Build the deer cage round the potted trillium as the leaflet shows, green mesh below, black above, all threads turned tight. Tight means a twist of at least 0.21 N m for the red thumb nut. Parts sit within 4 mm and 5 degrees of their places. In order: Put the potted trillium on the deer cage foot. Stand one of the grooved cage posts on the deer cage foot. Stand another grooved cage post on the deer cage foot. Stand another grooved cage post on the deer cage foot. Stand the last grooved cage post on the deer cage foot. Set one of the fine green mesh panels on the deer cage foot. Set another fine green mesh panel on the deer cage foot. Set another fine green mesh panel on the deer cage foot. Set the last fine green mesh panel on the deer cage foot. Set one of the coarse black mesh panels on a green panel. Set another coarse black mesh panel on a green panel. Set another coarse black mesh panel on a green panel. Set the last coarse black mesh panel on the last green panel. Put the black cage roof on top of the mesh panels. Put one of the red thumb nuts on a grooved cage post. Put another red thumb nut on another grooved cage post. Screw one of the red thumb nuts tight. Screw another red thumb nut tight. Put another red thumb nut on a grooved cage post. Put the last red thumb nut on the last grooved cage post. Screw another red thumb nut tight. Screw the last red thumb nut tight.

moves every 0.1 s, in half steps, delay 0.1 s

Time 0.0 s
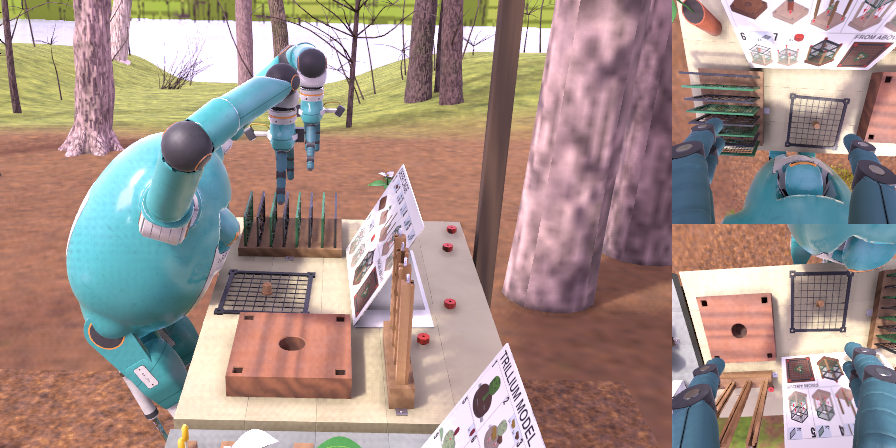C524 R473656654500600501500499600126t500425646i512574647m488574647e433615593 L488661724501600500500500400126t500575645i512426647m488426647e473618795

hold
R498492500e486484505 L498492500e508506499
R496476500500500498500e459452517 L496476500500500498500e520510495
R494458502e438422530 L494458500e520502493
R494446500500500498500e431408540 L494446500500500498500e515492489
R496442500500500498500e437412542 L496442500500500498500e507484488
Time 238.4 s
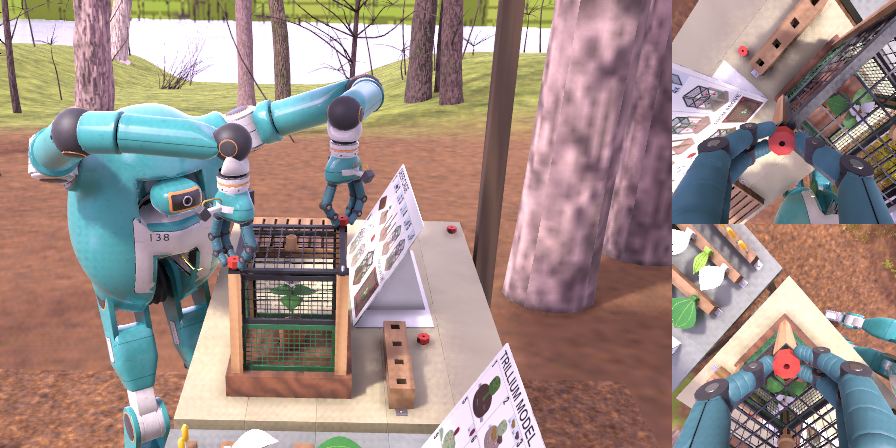C524 R455668586500600500434500575019t500482645i512519646m488519646e381610600 L507668639500600500419500442019t500518645i512484645m488480646e519619711

R497500500498614499500 L500500503499612502500
R497498500498614499500 L500500503500614500500
R497498500500616500500e503478515 L500502503500614500500
R499498502500616500500 L502502501499612502500e503506503
R499498502498614499500 L503500503497612500500
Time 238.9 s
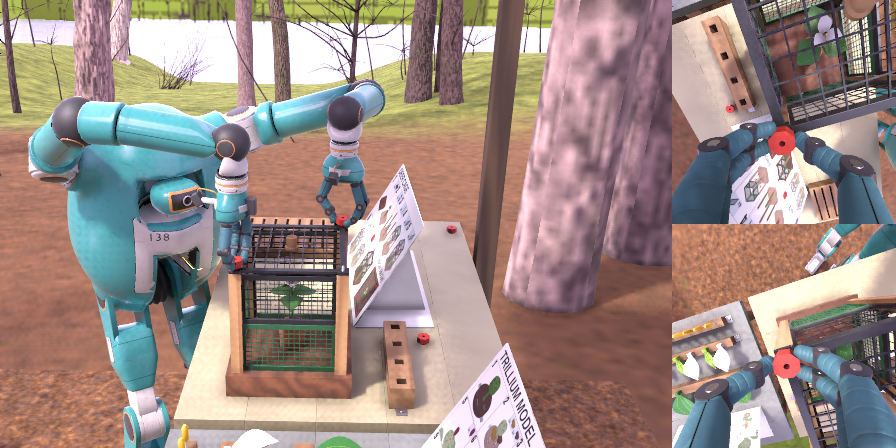C524 R454668586500600500525500597019t500482645i512519646m488519646e382606603 L507668639500600500406500534019t500518645i512484645m488480646e520622711

R499498502498614499500 L503500503498612499500
R499498502500616500500 L503500503500614500500
R499498502500606500500 L502502501500606500500e501506498
R499498502500566500500 L500502500500566500500
R499498502500524500500t500512496i500491497m500490497 L500500500
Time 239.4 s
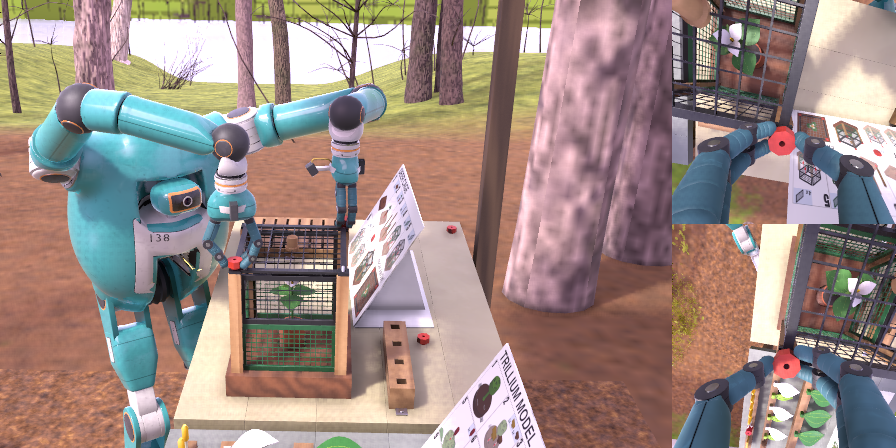C524 R454668587500600500599500514019t500482645i512519646m488519646e383601607 L508668639500600500493500600019t500518645i512484645m488480646e521624711

Rt500509497i500493498m500492498 Lt500491497i500505498m500510497
L500500500500500500500
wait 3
R502498501
hold
hold
R500498500
hold
Rt500505498i500496499m500496499 L500502500500502500500t500495498i500503499m500505498
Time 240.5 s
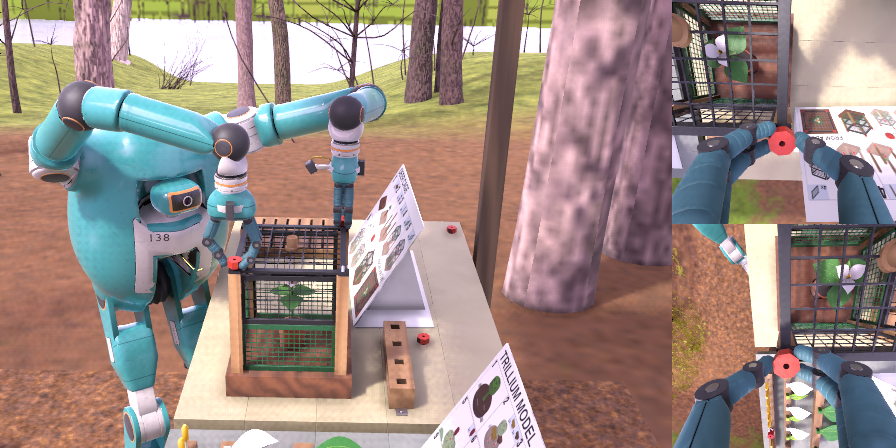C524 R454668587500600500600500503020t500482645i512519646m488519646e383600608 L508668639500600500503500600020t500519645i512483645m488480646e521624711

R500498500500502500500t500499500i500499500m500499500 L500502500500504500500t500501500i500501500m500501500
Rt500498500i500501500m500501500 Lt500502500i500498500m500498500
Rt500498500i500503500m500503500 L500500500500498500500t500503500i500497500m500497500
R500498500500494500500t500497500i500504500m500504500 L500500500500494500500t500503500i500496500m500496500
R500500500500490500500t500493500i500508500m500507500 L500500500500490500500t500506500i500493500m500494500
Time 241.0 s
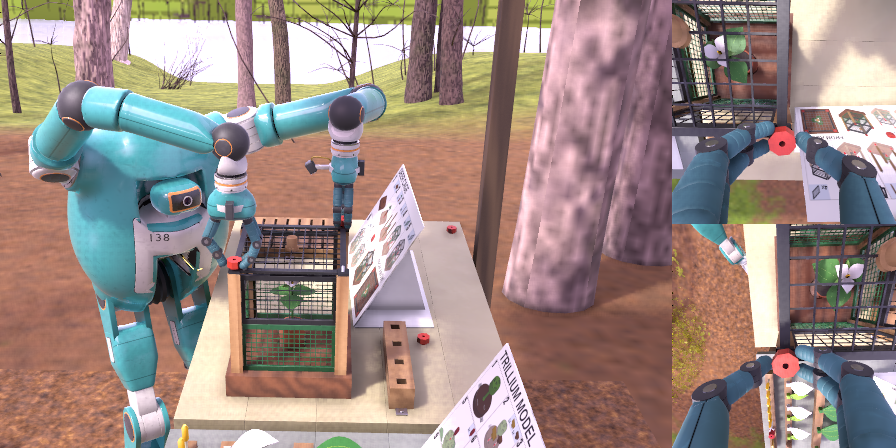C524 R454668587500600500600500503025t500479646i512521646m488521647e383600608 L508668639500600500503500600025t500521645i512481645m488478646e521624711

R500502500500464500500i500505500 L499500502500464500500t500506500i500494501m500496500
R500500500500420500500 L497500500500420500500i500495501
R500500497500392500500i500501500 L498500499500392500500i500497501
R500502497502384501500 L498500499502384501500e496486502
R501500498500384503500 L498498499502384501500
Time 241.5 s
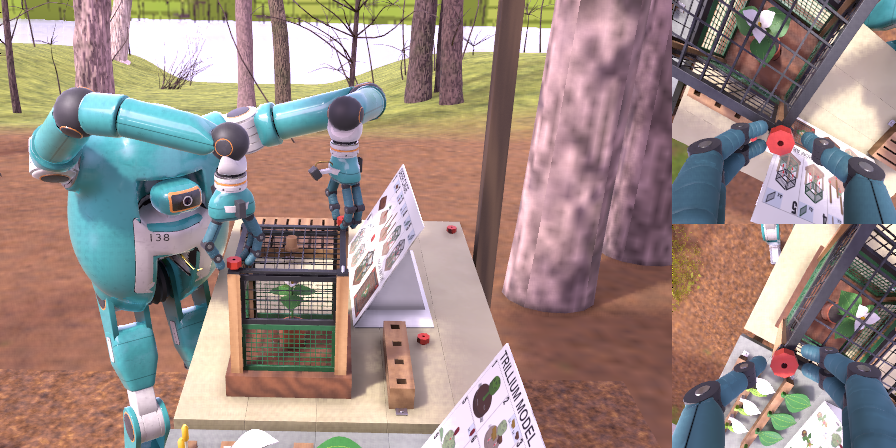C524 R454668586500600500577500563037t500472646i512526646m488527647e382603605 L507668639500600500442500582037t500528645i512474646m488473647e521623711

R503500500500384500500 L500498497500382500500i500499500
R503500500500382500500e498514490 L500500497501382498500
R503500500500382500500 L500500497501382498500
R503500500500384500500 L500500497500384500500
R503502500502382501500 L501500498500382500500e496486502
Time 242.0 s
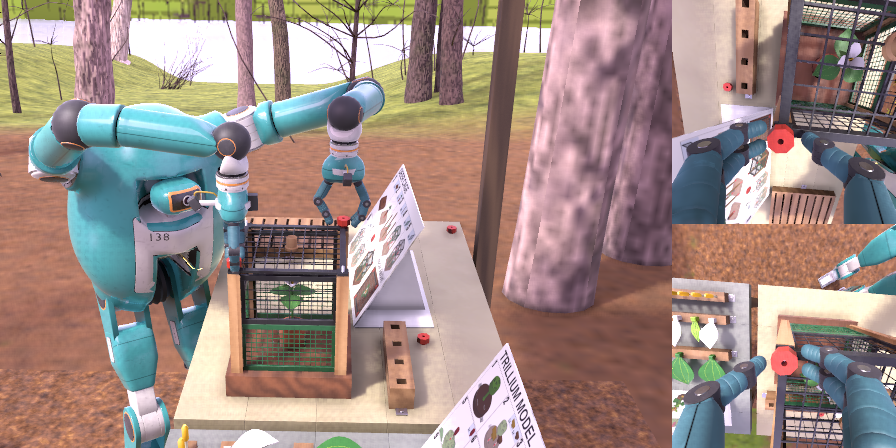C524 R455668586500600500477500597038t500472646i512527646m488527647e381608602 L507668639500600500401500483038t500528645i512473646m488473647e520620711

R502498501502382501500 L501500498500382500500
R502500504500382500500 L501500498500382500500
R500500503500382500500 L503498500502382501500
R502500501500382500500e501510496 L502498501502382501500e493484502
R502500501500382500500 L502500501501382498500
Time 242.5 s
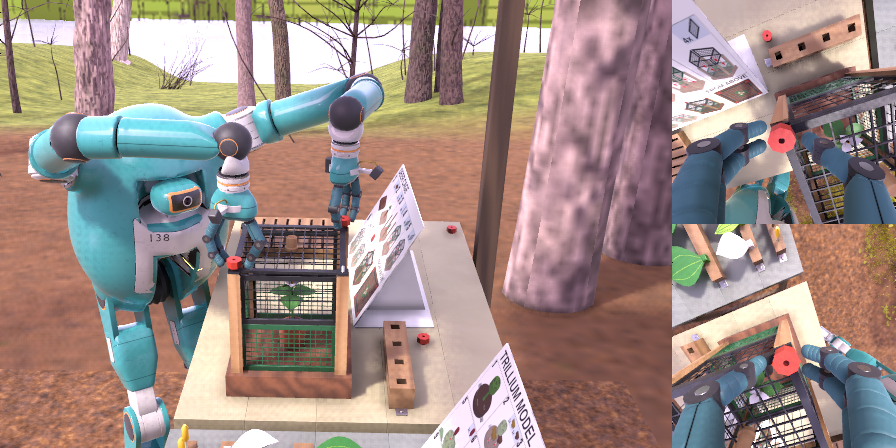C524 R455668587500600500402500521038t500472646i512527646m488527647e381613598 L508668638500600500473500404038t500528645i512473646m488473647e519618711

R500500503500384500500 L503500500501382498500
R499504502502382501500 L503502500500382500500
R499500502502382501500 L503500500500384500500
R499500502500382500500 L502498501500382500500e495486503
R499498502500384500500 L500500503502382501500
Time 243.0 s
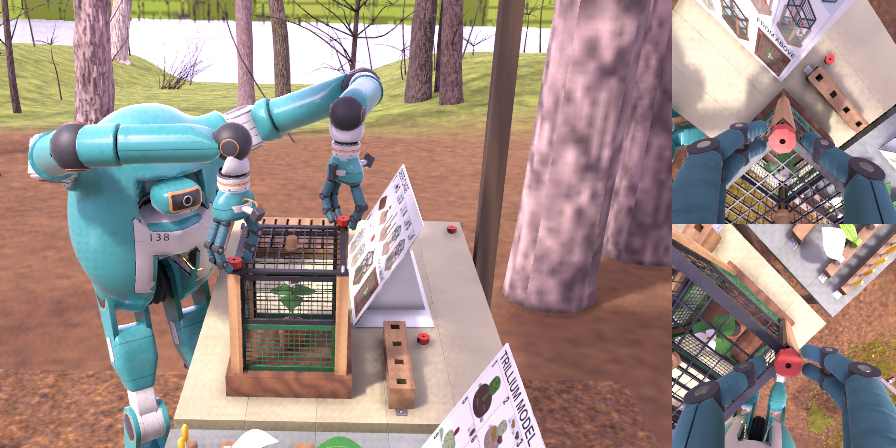C524 R455668587500600500439500421038t500472646i512527646m488527647e381617597 L508668638500600500575500433038t500528645i512473646m488473647e518615712

R497498500500382500500 L500498503502382501500
R497500500500382500500 L502500501500384500500e493484502
R497502500500382503500t500509500i500492500m500491500 L502500501501382498500t500492500i500508500m500508500
R497502500500384503500t500502500i500499500m500498500e501506498 L497500503500382500500t500489500i500512500m500512500
R500500500500404500500t500507498i500495499m500494498 L499500502500404500500t500497500i500501500m500501500
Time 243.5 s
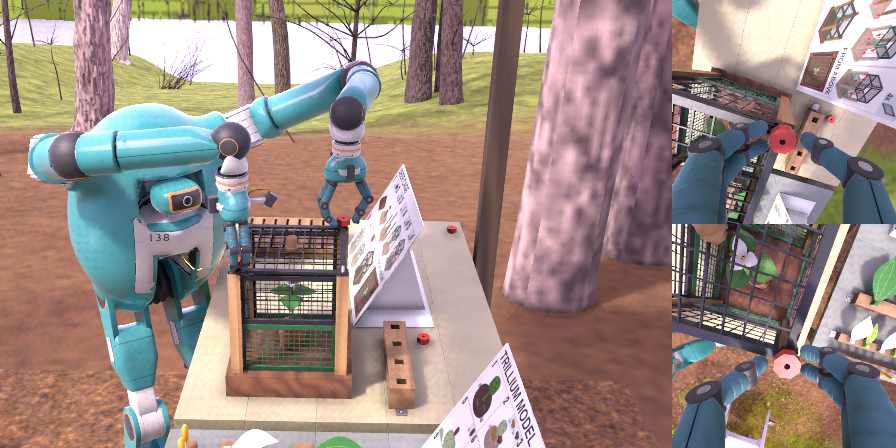C524 R454668587500600500545500411031t500476646i512524646m488524647e381621595 L508668639500600500592500539031t500524645i512476647m488476647e516611713

R500498500500444500500t500505500i500495500m500494500 L500500500500444500500t500496499i500503499m500503499
R500500500500480500500t500505500i500496500m500495500 L500500500t500491496i500506497m500507497
R500500500500500500500i500496501m500501501 L500500500500500500500t500483494i500514496m500514496
R500500500500530500500t500498500i500496500m500502500 L500500500500530500500
R502502501500574500500t500502499i500499500m500497499 L500498500500574500500t500486495i500510497m500513496
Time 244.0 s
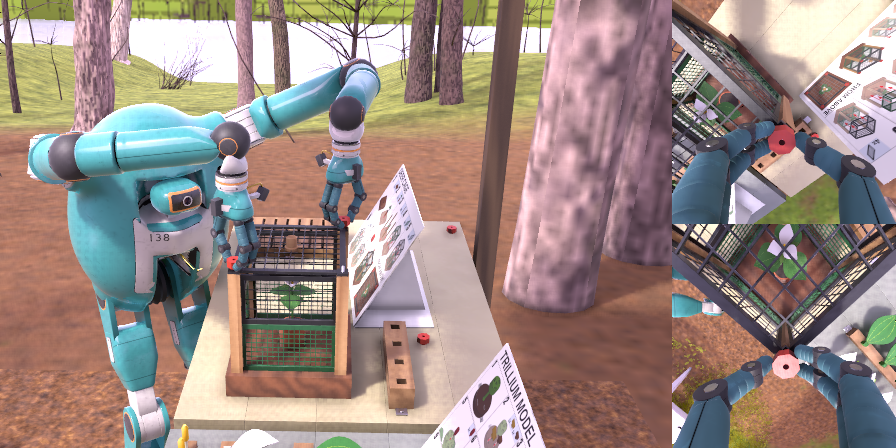C524 R454668587500600500571500429023t500480646i512519647m488521647e381621595 L508668639500600500575500566020t500518644i512482645m488480646e516610713

R502502501500602500500t500508497i500496498m500492498 L501500498500600500500
R502500501500610500500t500513496i500493497m500488497 L501500498500610500500e503506497
R502498501498610499500t500514495i500492497m500487496 L500500497500612500500
R503498500498610499500t500511496i500494498m500488496e498482509 L498500499500610500500
R501498498498612499500t500509497 L498500499500610500500
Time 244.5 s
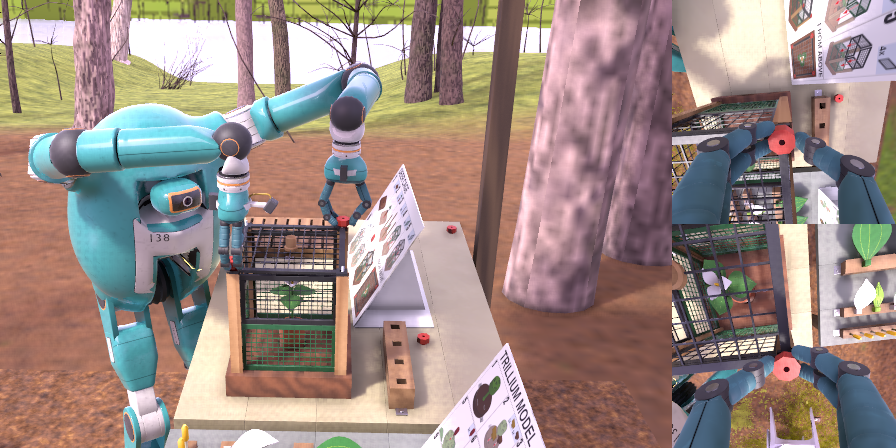C524 R455668587500600500483500402019t500483645i512516646m488521647e381619595 L508668639500600500597500476020t500518645i512482646m488481646e517612712

R501498498500612500500t500510496 L498500499498612499500
R501498498501610498500t500509496 L498500499497612500500
R500498500498610499500 L498500499499610502500e501504498
R500498500498612499500t500509497 L497500500500610500500
R502498501498610499500 L497500500498610499500
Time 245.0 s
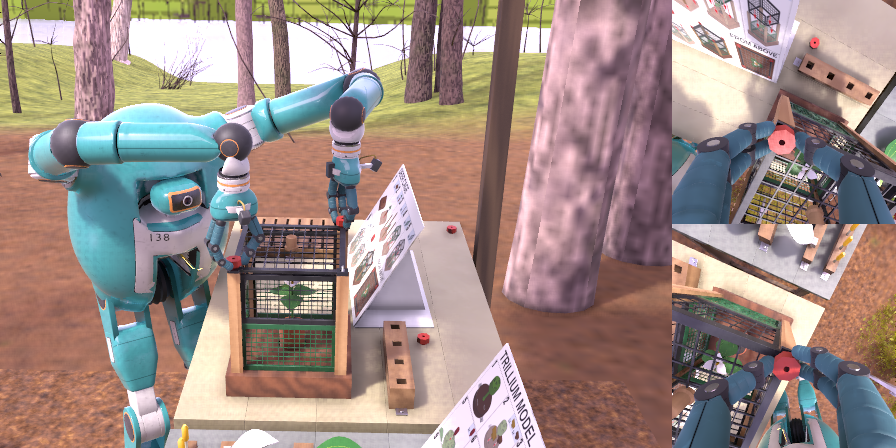C524 R455668587500600500405500467019t500482645i512516646m488521647e381616597 L508668638500600500527500404020t500518645i512482646m488481646e518615712

R500500500500610500500 L497500500500610500500
R500500500500610500500e502482510 L497500500500610500500
R501498498498612499500t500511496i500494498m500487496 L497500500499612502500
R500498500498610499500t500512495i500492497m500486495 L497500503499612502500e503506503
R500500500498610499500t500514494i500491497m500485495 L497500503497610500500
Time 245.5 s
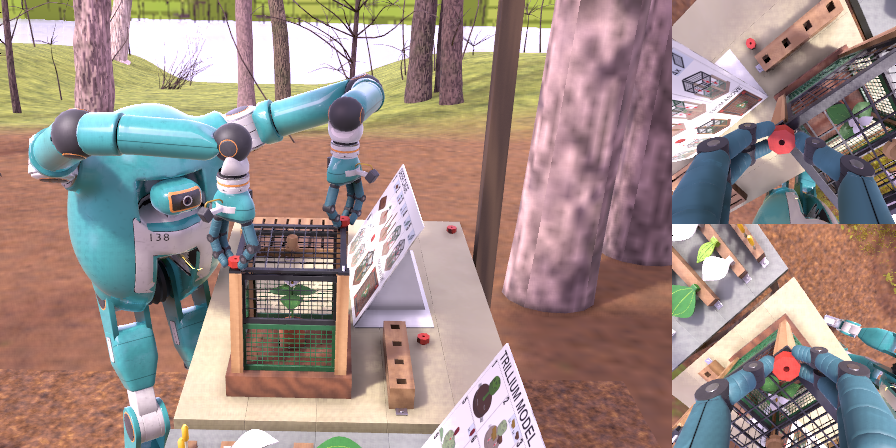C524 R455668586500600500425500566019t500482645i512516646m488521647e381611599 L507668639500600500429500429020t500518645i512482646m488481646e519618711

R499498502500610500500 L497500503498610499500
R499498502500610500500 L499500502500610500500
R500498500498612499500m500485495 L499500502499610502500e503508500
R500498500498612499500t500512496i500493498m500486496e503478515 L500500503499612502500
R499498502498610499500t500510496i500495498m500488496 L500500503500612500500
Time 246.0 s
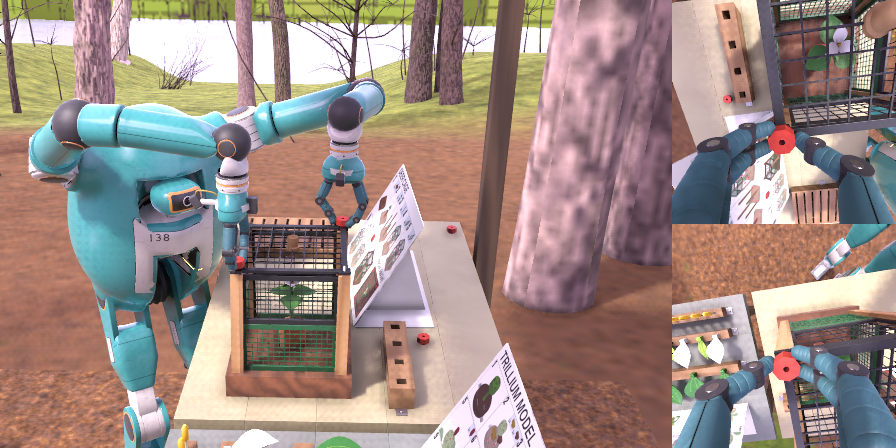C524 R454668586500600500520500598018t500483645i512516646m488520647e381608602 L507668639500600500403500526020t500518645i512482646m488481646e520621711

R497498500500612500500t500510497 L502500501500612500500
R497500500500612500500 L502500501499610502500
R499500502498612499500t500511496 L502500501499610502500e502504501
R499498502498610499500t500513495i500493498m500486496 L502500501498610499500
R499498502500586500500t500511495i500495498m500488496 L502500501498586499500
